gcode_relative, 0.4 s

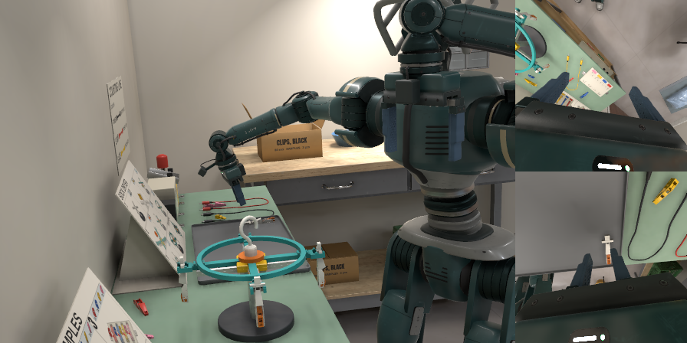R 104 -703 938, -23 11 -97, -41 -91 -1, 34. L 433 238 1272, 0 0 -100, 0 100 0, 110. Base. Camera 1218 805 1476, -60 -76 -23, -77 63 -7

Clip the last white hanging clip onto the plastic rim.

T1 G91 G1 X-12.8 Y-10.6 Z-39.3 A0.4 B0.3 C-5.0 S33.7
